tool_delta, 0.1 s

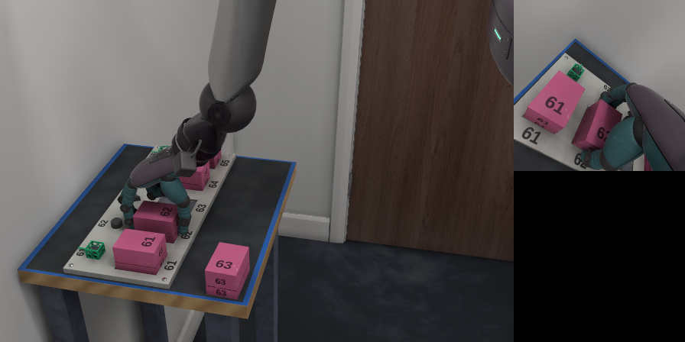R -158 558 741, 0 100 0, -97 0 23, 59, tips 15 9 125, 24 84 126, 6 83 125, -10 42 56, -22 42 51. Base. Camera 572, -1 53 85, 100 1 0

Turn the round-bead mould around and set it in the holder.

R501501491500500500510t500495500i500506500m500506500r500500502l500500502
